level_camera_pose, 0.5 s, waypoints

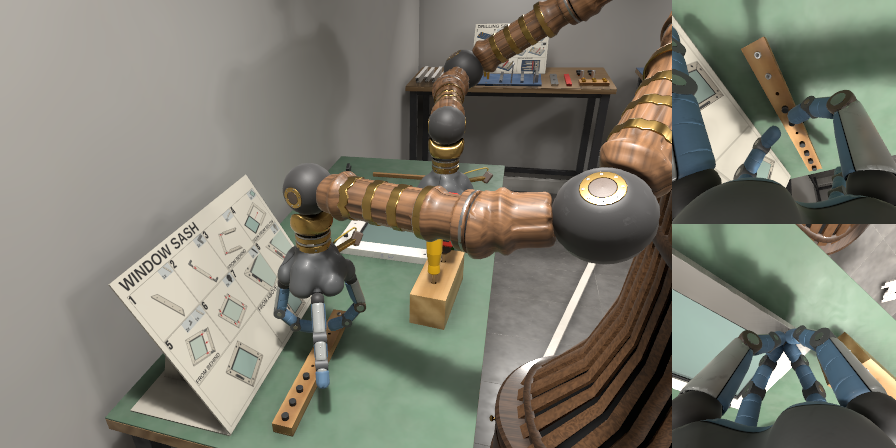R 221 609 1063, 0 100 0, -49 0 -87, 3, tips 0 -10 179, 15 1 179, 0 13 178, -15 1 179. L -62 598 735, 0 100 1, 100 0 5, 22, tips 0 21 163, 146 0 158, 0 -21 163, -146 0 157. Base. Camera 653, -3 46 89, 100 6 0
R555652516500600500451500413003t500500500i500500500m500500500r500500500 L484649434500600501600500505022t500500500i500500500m500500500r500500500 B500500500

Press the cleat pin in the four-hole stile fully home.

R555645516500600500450500413030t500484500i511499499m500511500r490500499 L485649434500600500600500504022
